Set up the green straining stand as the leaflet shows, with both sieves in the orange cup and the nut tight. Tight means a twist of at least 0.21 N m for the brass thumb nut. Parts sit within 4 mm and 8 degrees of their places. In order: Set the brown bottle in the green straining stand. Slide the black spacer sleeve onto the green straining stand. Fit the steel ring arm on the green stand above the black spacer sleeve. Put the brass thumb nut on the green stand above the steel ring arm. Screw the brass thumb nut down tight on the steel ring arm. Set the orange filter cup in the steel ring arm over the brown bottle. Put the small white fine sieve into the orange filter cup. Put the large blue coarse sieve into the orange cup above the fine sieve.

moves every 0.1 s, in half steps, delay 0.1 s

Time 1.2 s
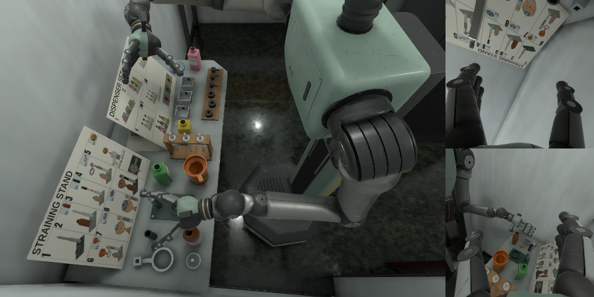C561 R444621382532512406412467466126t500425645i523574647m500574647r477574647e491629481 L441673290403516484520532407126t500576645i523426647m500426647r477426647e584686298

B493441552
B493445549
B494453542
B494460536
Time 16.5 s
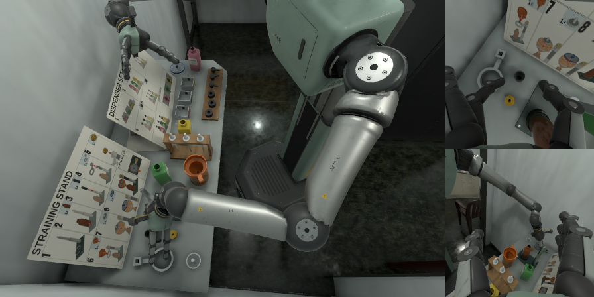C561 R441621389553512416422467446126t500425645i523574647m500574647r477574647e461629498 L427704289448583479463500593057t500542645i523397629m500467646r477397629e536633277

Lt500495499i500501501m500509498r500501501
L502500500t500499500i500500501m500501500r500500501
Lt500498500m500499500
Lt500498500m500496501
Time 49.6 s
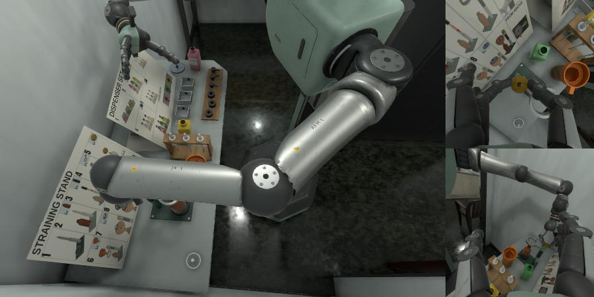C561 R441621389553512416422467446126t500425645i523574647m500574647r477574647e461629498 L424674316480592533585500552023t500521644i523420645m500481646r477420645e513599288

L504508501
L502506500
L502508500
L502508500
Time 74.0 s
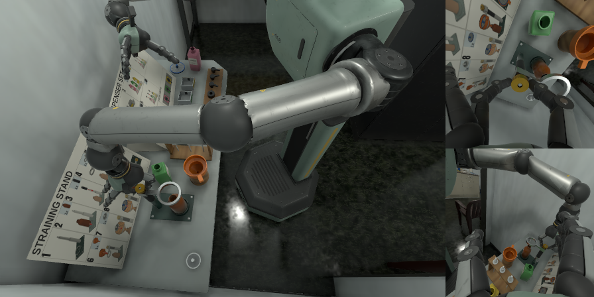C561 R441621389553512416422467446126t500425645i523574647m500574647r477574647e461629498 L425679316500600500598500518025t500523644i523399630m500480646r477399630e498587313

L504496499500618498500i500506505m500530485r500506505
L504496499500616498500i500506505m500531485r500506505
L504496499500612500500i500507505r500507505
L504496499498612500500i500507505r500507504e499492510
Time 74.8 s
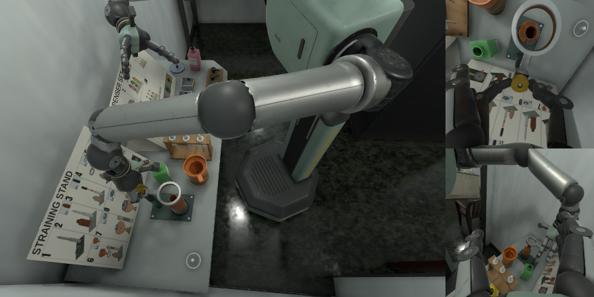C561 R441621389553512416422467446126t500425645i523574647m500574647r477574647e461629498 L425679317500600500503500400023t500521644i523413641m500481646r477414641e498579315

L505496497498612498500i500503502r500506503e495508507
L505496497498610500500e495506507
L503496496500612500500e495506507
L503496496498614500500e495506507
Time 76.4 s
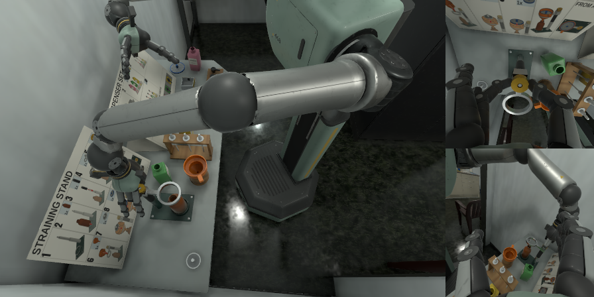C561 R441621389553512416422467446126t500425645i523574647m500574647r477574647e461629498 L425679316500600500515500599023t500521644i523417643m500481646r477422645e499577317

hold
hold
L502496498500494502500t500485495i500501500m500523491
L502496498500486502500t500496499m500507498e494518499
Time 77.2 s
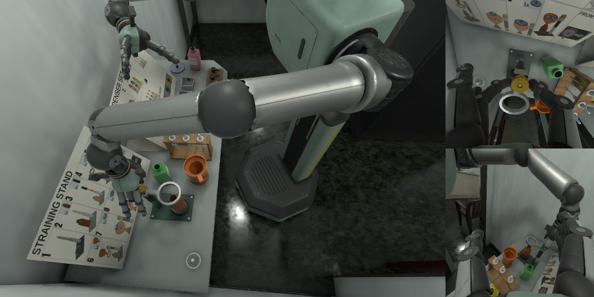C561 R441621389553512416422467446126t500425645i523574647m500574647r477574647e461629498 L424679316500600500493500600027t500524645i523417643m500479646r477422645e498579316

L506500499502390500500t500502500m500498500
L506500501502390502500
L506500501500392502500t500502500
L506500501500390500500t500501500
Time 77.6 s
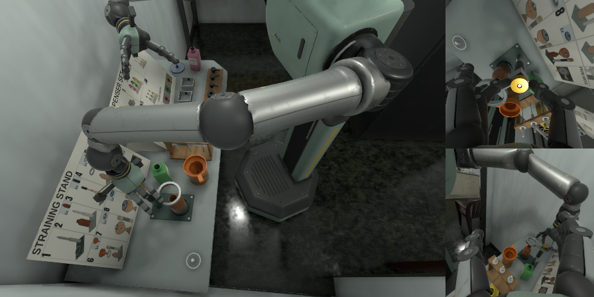C561 R441621389553512416422467446126t500425645i523574647m500574647r477574647e461629498 L424679316500600500422500563030t500525644i523417644m500477646r477422645e498585313

L506500501502392502500i500495497m500499500r500494497e493518509
L506500501502390502500i500490494m500498500r500486492e497506504
L506496499500390502500i500490493r500486492
L504498499500390502500t500501500i500488491r500487492e494504511
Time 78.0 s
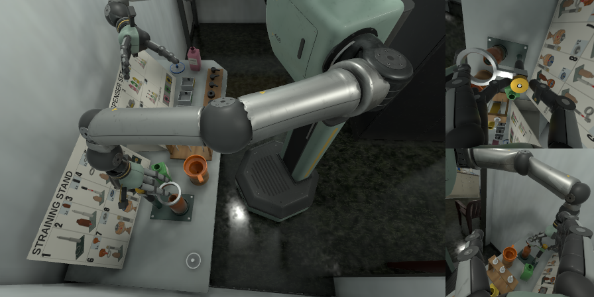C561 R441621389553512416422467446126t500425645i523574647m500574647r477574647e461629498 L425679316500600500400500496031t500526644i523413641m500477646r477418643e498588313

L504500499502390502500i500491493r500489492
L504498501502390502500i500490492r500490493e494502511
L506500499502390500500i500493494r500492494
L506496499500392502500e494504511
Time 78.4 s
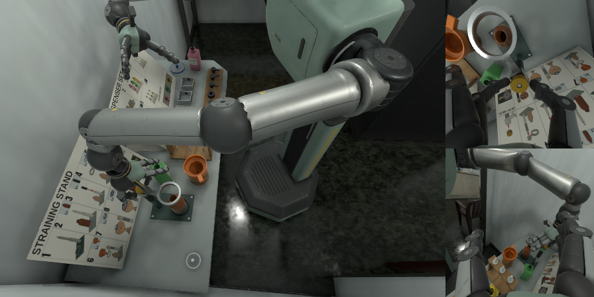C561 R441621389553512416422467446126t500425645i523574647m500574647r477574647e461629498 L424679316500600500444500417033t500526645i523402633m500475646r477401632e498588313

L506500501500392502500i500496496e497500508
L506498499502390502500i500496496r500499499e497500508
L506498499502390502500i500496496
L504498499500392502500e495506509
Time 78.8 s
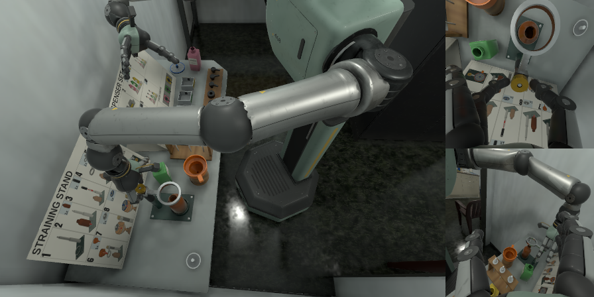C561 R441621389553512416422467446126t500425645i523574647m500574647r477574647e461629498 L425679316500600500523500403033t500526645i523402633m500475646r477398630e498588313

L506500501502392502500e494500511
L504498501502390502500e494502511
L506498499502390502500e495506509
L506498499500392502500e495508509
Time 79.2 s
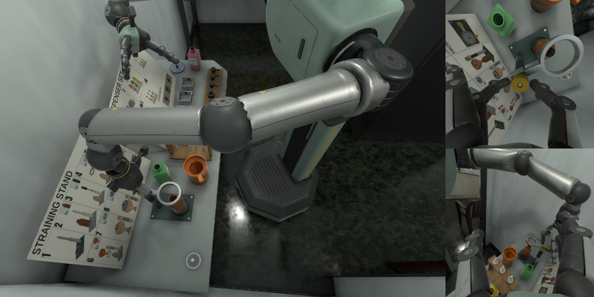C561 R441621389553512416422467446126t500425645i523574647m500574647r477574647e461629498 L424679316500600500587500450033t500526645i523403634m500475646r477399630e497588313

L506498499500390502500i500496497e495508509
L506500501502390502500e495508509
L504498499502388502500e495510507
L504498499502398502500i500496496e495508509
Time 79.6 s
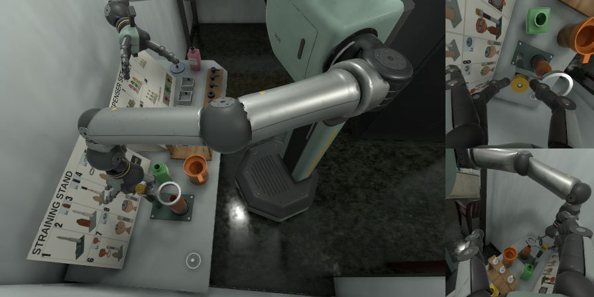C561 R441621389553512416422467446126t500425645i523574647m500574647r477574647e461629498 L425679316500600500595500531033t500526645i523401632m500475646r477399630e497588313

L504498499500436502500
Li500496497
hold
hold
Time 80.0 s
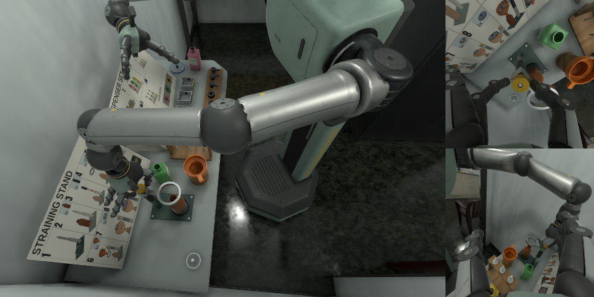C561 R441621389553512416422467446126t500425645i523574647m500574647r477574647e461629498 L424679316500600500576500564033t500526645i523401632m500475646r477399630e497589313

L506498499500508500500t500497500i500499499m500503500
L506498501500518500500t500496500m500504500
L506498501500534500500
L504498499500552500500t500496500m500504500
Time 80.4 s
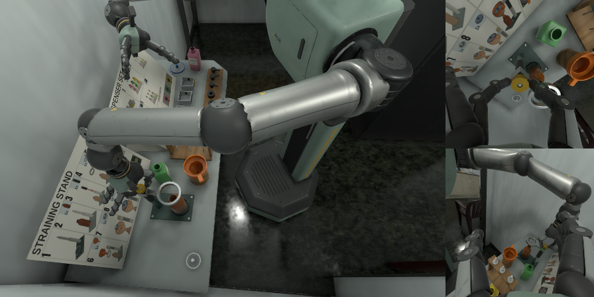C561 R441621389553512416422467446126t500425645i523574647m500574647r477574647e461629498 L425679316500600500582500557029t500524644i523397629m500478646r477399630e497589313

L504498499500580500500t500496500m500504500
L504498501500604498500t500496499m500506498r500499499e498478514
L504500499500616498500t500488496i500505504m500518493r500502501
L504498499498618498500t500480492i500506505m500529486r500505504
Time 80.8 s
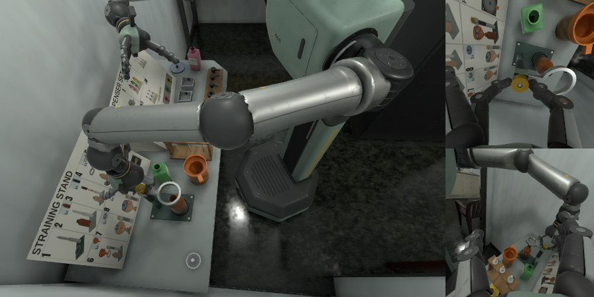C561 R441621389553512416422467446126t500425645i523574647m500574647r477574647e461629498 L425679317500600500600500495026t500523645i523398629m500480646r477399631e498585313

L504498499498616500500t500479491i500506505m500531485r500507506
L504498499500614500500t500478491i500506505m500531485r500506504
L504498499500612498500i500506505r500504503e496496512
L504498499498612498500i500507505r500503502e494504511
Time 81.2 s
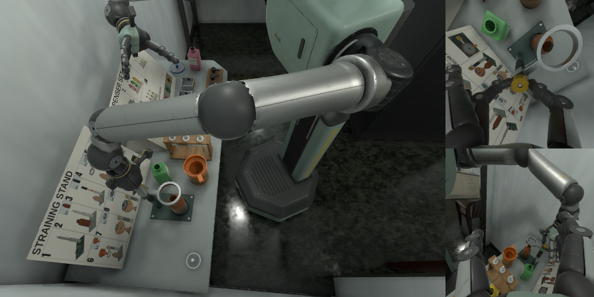C561 R441621389553512416422467446126t500425645i523574647m500574647r477574647e461629498 L425679317500600500560500420023t500521644i523405635m500481646r477408638e499580315

L504498499498610498500i500507505r500505503e495508509
L504498499498612498500i500504503r500503502e495510507
L504498499500614498500i500504503r500503502e495508507
L504498499500614500500i500502501r500503502e495506505
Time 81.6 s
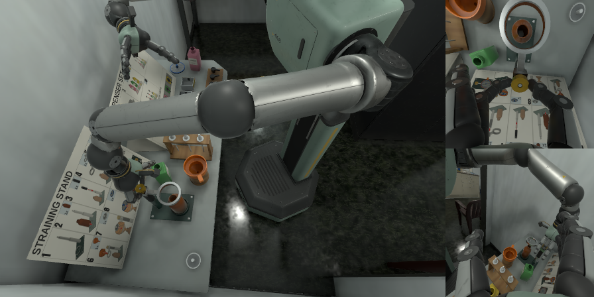C561 R441621389553512416422467446126t500425645i523574647m500574647r477574647e461629498 L425679317501600500481500402023t500521644i523411640m500481646r477412640e498579316

L504498499498614500500i500500499r500502501e495506507
L504498499498614500500e495508505
L502498498498612500500e495506507
L502498498498612498500i500496497r500502501e495508509
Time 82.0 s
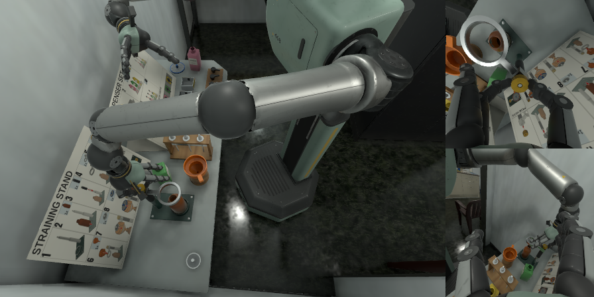C561 R441621389553512416422467446126t500425645i523574647m500574647r477574647e461629498 L425679317500600500413500450023t500521644i523416643m500481646r477414642e498579315

L504498499498612498500e495508507
L504498499500614500500e495504505
L504498499500614500500r500502501e497502504
L504498499498612500500e495506507
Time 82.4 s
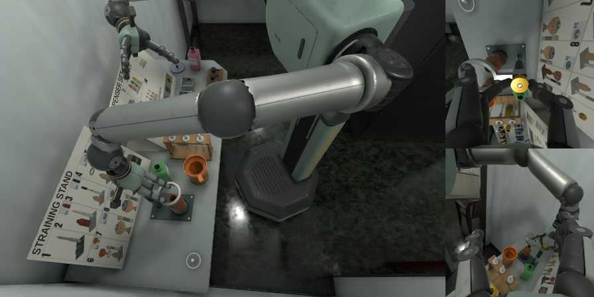C561 R441621389553512416422467446126t500425645i523574647m500574647r477574647e461629498 L425679316500600500405500531023t500521644i523416643m500481646r477416643e498579315

L502498498498614500500e495506507
L504498499500614498500r500502501e495506507
L504498499500614498500e495504507
L502498498498616500500
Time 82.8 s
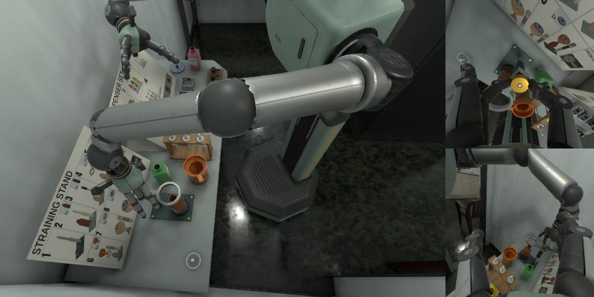C561 R441621389553512416422467446126t500425645i523574647m500574647r477574647e461629498 L425679317500600500460500592023t500521644i523416643m500481646r477418643e498579316

L502498498498608500500
L504496499500562500500
L502498498500522500500
L502498498
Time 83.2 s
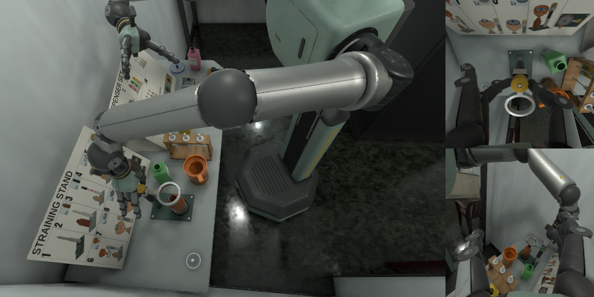C561 R441621389553512416422467446126t500425645i523574647m500574647r477574647e461629498 L425679317500600500519500598023t500521644i523416643m500481646r477418644e499576317

hold
Lt500485494i500496498m500523491r500501500
L502498498500494500500t500496499i500499499m500507498
L504498499500486500500t500501500i500501500m500499500r500499500e496520497
L504498499500470502500i500501501r500499500
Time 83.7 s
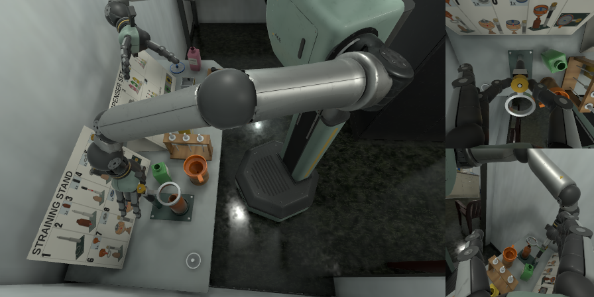C561 R441621389553512416422467446126t500425645i523574647m500574647r477574647e461629498 L425679317500600500519500598024t500522644i523415643m500480646r477419644e499576317

L504500499502454502500i500503502e493536491
L504498499502430500500t500501500m500500499e491550491
L506500499502408500500t500503500i500497498m500498500r500497498
L508500499500400500500m500498500
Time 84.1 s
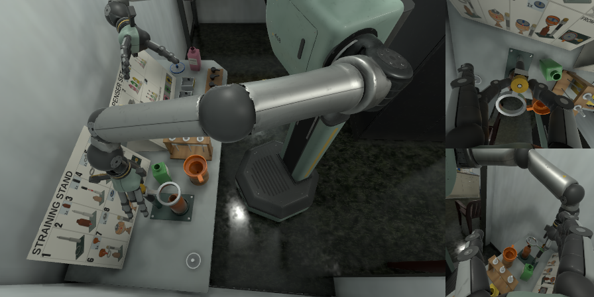C561 R441621389553512416422467446126t500425645i523574647m500574647r477574647e461629498 L424679317500600500484500599028t500523645i523417644m500478646r477418644e498582314

L506500501500400500500i500495497m500498500
L506498501500400502500i500495497r500495497
L506498501500398502500i500490493r500489493
L506500499502400502500r500487491e495510507
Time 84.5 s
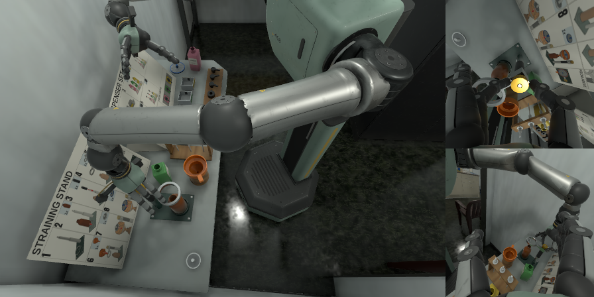C561 R441621389553512416422467446126t500425645i523574647m500574647r477574647e461629498 L425679316500600500420500560032t500526645i523412641m500476646r477415642e498587313

L504500499502400502500i500493495r500488491e494502511
L504498499500400502500i500492494r500491493e494504511
L506498501500410500500i500493494m500499500e494502513
L506498501502446500500r500497497
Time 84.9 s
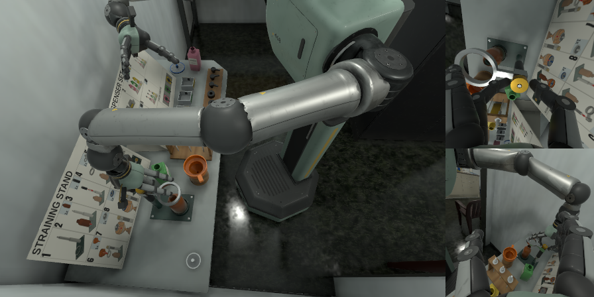C561 R441621389553512416422467446126t500425645i523574647m500574647r477574647e461629498 L425679316500600500401500488032t500526645i523403634m500476646r477401632e498588313

Lr500499499
Li500496496
hold
Lr500497497
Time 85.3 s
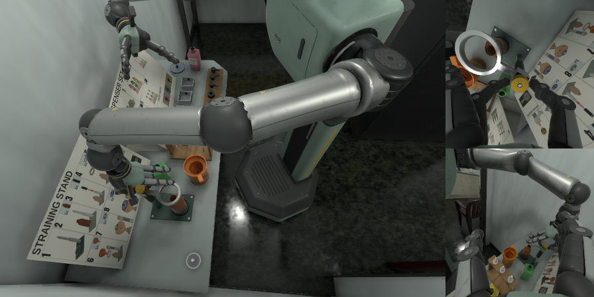C561 R441621389553512416422467446126t500425645i523574647m500574647r477574647e461629498 L425679316500600500406500465033t500526645i523401632m500475646r477400631e498588313

Li500497498r500497497
Lt500498500i500497497m500501500r500498498
L504498499500508500500t500495500i500497497m500504500
L506498499498518500500t500492500m500508500
L506498499498526500500t500496500m500510500
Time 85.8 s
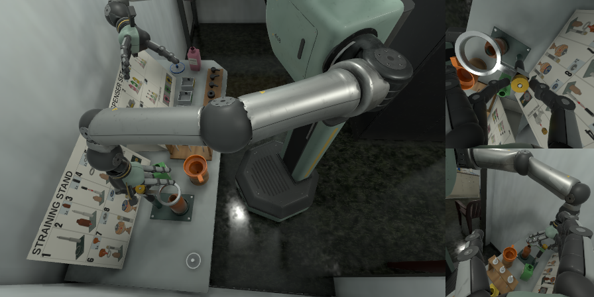C561 R441621389553512416422467446126t500425645i523574647m500574647r477574647e461629498 L425679316500600500405500468031t500525645i523399630m500476646r477400632e498588313

L506498501500534500500t500499500m500499500
L504498501502538500500t500491497i500502502m500511496r500499499
L504500499500538500500t500483493i500506505m500523489r500502501
L504500501500538500500t500477490m500531485r500505504
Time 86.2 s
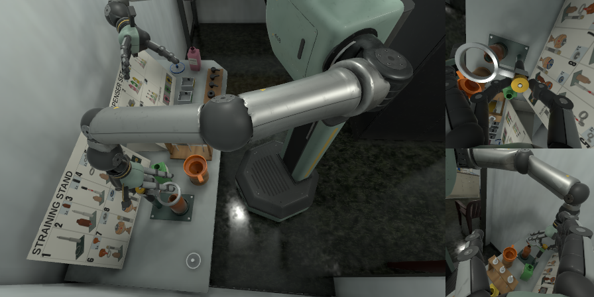C561 R441621389553512416422467446126t500425645i523574647m500574647r477574647e461629498 L425679316500600500400500491026t500523645i523398629m500479646r477401632e498586313

L506498501500540500500i500506505r500506504
L506496501500540500500t500478491i500506505r500504503
L506496501500538500500i500507505m500530486r500503502
L506496501500538500500i500507505
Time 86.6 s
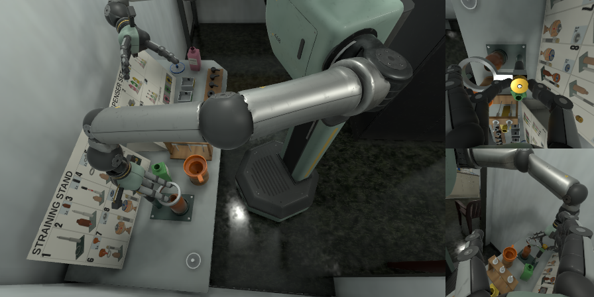C561 R441621389553512416422467446126t500425645i523574647m500574647r477574647e461629498 L425679316500600500402500520023t500521644i523404635m500481645r477410639e498584314

L506496501500540500500i500507504
L506496501500538500500i500507504r500499499e497502506
L506496501500538500500
L506498499500538500500i500506503
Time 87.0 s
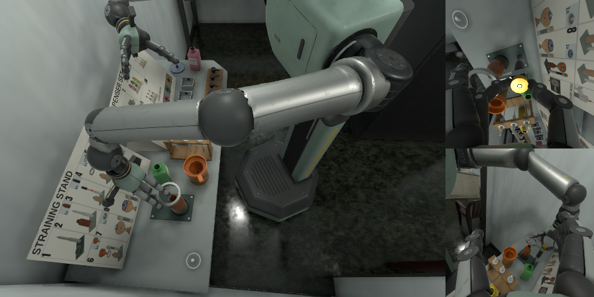C561 R441621389553512416422467446126t500425645i523574647m500574647r477574647e461629498 L425679316500600500412500547023t500521644i523413641m500481645r477414642e498583314

L506498499500536500500e495512505
L506496499500528500500i500505502
L506498499500518500500i500505502
L506498499500514500500
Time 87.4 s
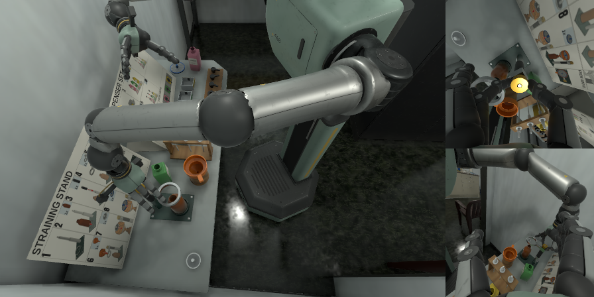C561 R441621389553512416422467446126t500425645i523574647m500574647r477574647e461629499 L425679316500600500427500568022t500521644i523419644m500481645r477416643e498583314

L506496499500514500500
L506496499500514500500
L506498499500514500500
L506496499500514500500
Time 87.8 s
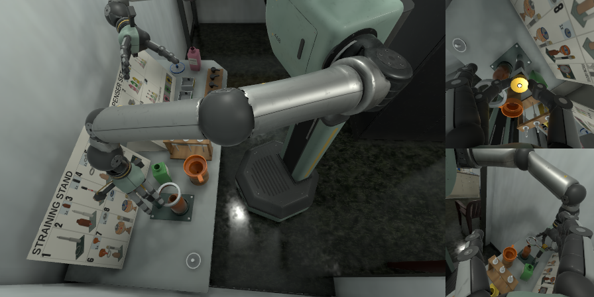C561 R441621389553512416422467446126t500425645i523574647m500574647r477574647e461629498 L425679317500600500434500575022t500521644i523422645m500481645r477416643e498582314

L506496499500514500500e495510505
L504498499500496500500e495510507
Le494504511
hold
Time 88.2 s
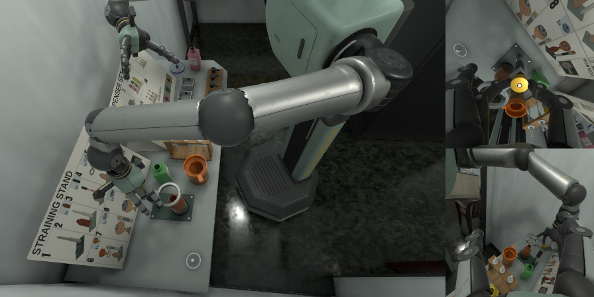C561 R441621389553512416422467446126t500425645i523574647m500574647r477574647e461629498 L425679317500600500437500578023t500521644i523422645m500480645r477416643e498583314

hold
hold
L507496497500514502500
L507496497500528502500e498508500
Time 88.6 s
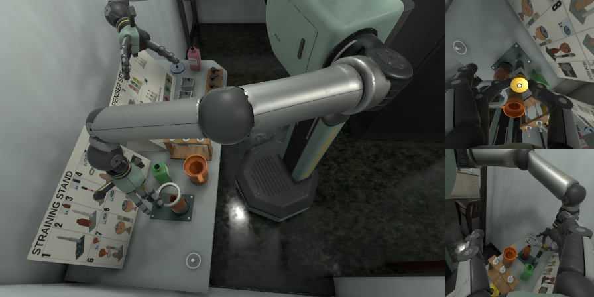C561 R441621389553512416422467446126t500425645i523574647m500574647r477574647e461629498 L425679317500600500436500577022t500521644i523422645m500480646r477416643e498582314

L505496497500532500500
L505496497500532500500e495508507
L507496497500530500500e495510505
L507496497500526500500
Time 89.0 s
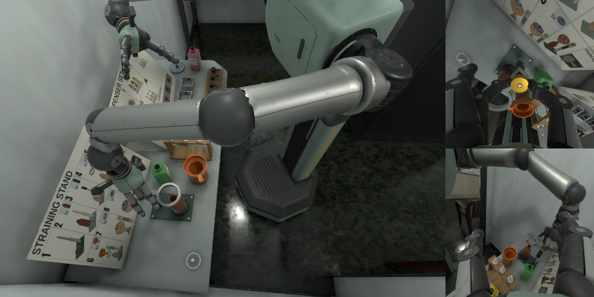C561 R441621389553512416422467446126t500425645i523574647m500574647r477574647e461629498 L425679317500600500454500589023t500521644i523422645m500480646r477416643e498583314

L507496497500516500500
hold
hold
Lt500485495m500527489
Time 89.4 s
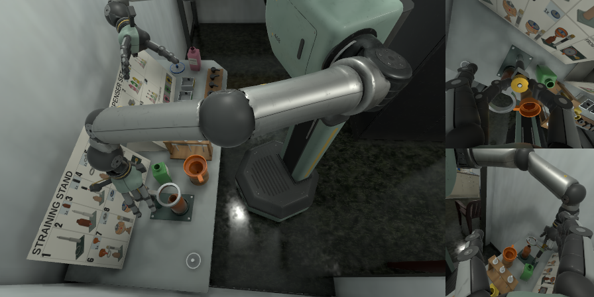C561 R441621389553512416422467446126t500425645i523574647m500574647r477574647e461629498 L425679316500600501464499593023t500521644i523422645m500481646r477416643e499583313

Lt500498502m500506500r500499499
Lt500525506i500502501m500479506r500504501
Lt500542504i500503502m500460506r500508503
Lt500548498m500455501r500505501
Lt500537495i500502501m500470497r500504500
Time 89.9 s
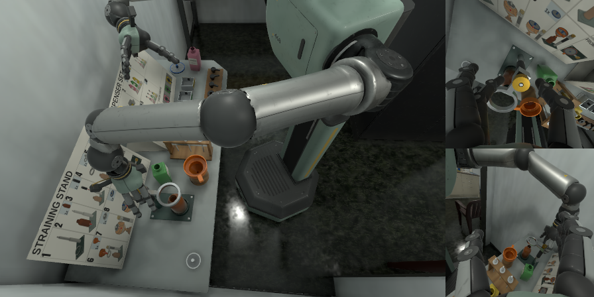C561 R441621389553512416422467446126t500425645i523574647m500574647r477574647e461629498 L425679316500600500464499593073t500546651i523424646m500456653r477425648e499583313

Lt500520495m500479494r500503500
Lt500510497i500501500m500486496r500501499
Lt500506498r500497498
L506486501t500500499i500504500m500502499r500500498
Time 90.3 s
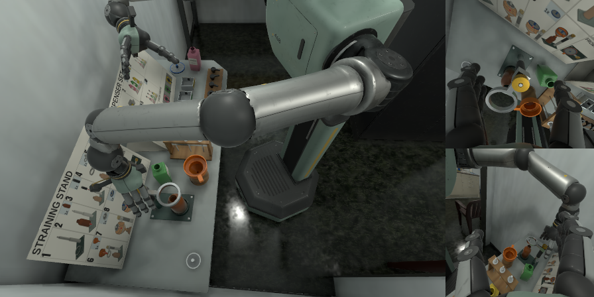C561 R441621389553512416422467446126t500425645i523574647m500574647r477574647e461629498 L425679316500600500465500594126t500573646i523426647m500428647r477429649e499583313

L508462501500502500500t500497499i500505500m500504500r500502498
L521452507500510500500
L546458521500524500500t500497499i500504499m500504499r500503499
L568476530500536500500t500497500i500504500r500504500
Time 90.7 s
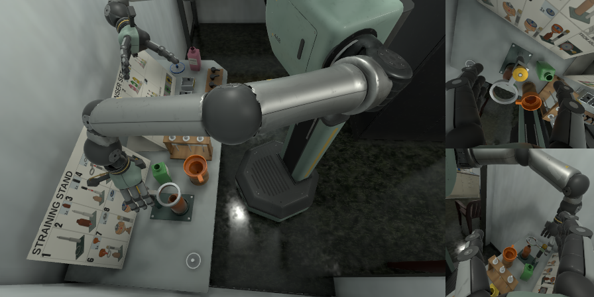C561 R441621389553512416422467446126t500425645i523574647m500574647r477574647e461629498 L428671318500600500470500596121t500570645i523431647m500431647r477431647e500578312

L580492536500544500500t500499500i500499500m500499500r500501500
L583504540500548498500t500493502i500503501m500502501r500504501
L583508542500548498500t500500499i500502500m500501500r500501500
L578512546500550498500t500499500i500501500m500501500
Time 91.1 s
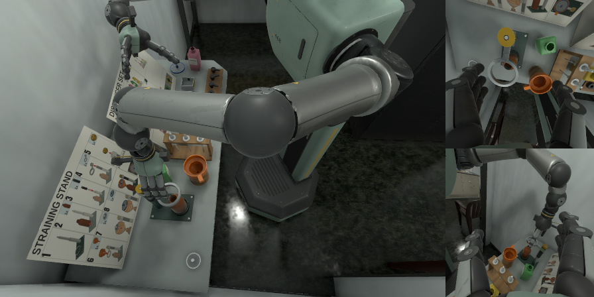C561 R441621389553512416422467446126t500425645i523574647m500574647r477574647e461629498 L445670325500600500504500600116t500567646i523433647m500434647r477435647e510569302

L574516547500548498500t500493502i500503501m500504501r500504501
L565526552500548498500t500500499i500500499m500500499r500500499
L551538556500546500500t500497500i500502500m500502500r500502500
L533546553500544500500t500492501i500504501m500504501r500504501
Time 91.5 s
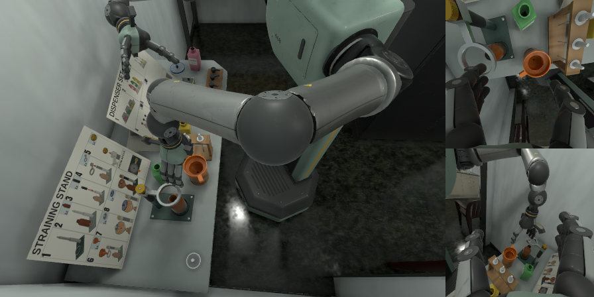C561 R441621389553512416422467446126t500425645i523574647m500574647r477574647e461629498 L459675336500600500539500592110t500564646i523436647m500436647r477437647e514566297

L516552545500540498500t500502499i500499500m500499500r500498500
L505552533500530498500
L503552523500518500500m500497499
L505544511502510500500
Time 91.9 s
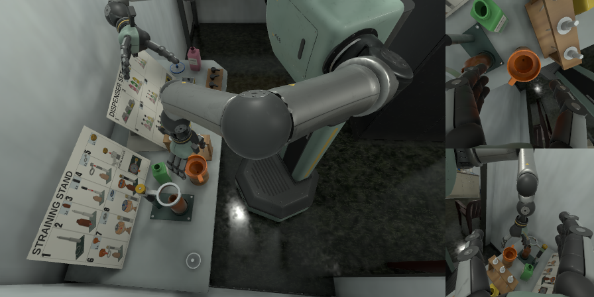C561 R441621389553512416422467446126t500425645i523574647m500574647r477574647e461629498 L462686345500600500562500579110t500564646i523436647m500436647r477436647e509571302

L506534503
L504520499
hold
hold
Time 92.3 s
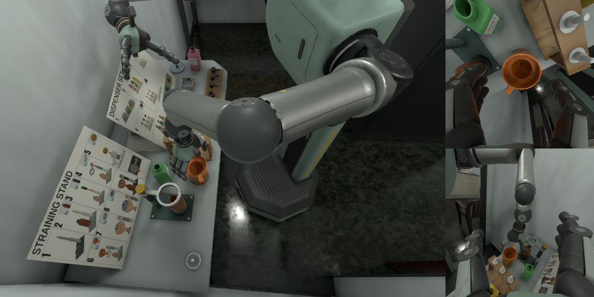C561 R441621389553512416422467446126t500425645i523574647m500574647r477574647e461629498 L463693346501600501564499577113t500566645i523436647m500435647r477435647e506576303

L502498500
hold
hold
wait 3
L500498498
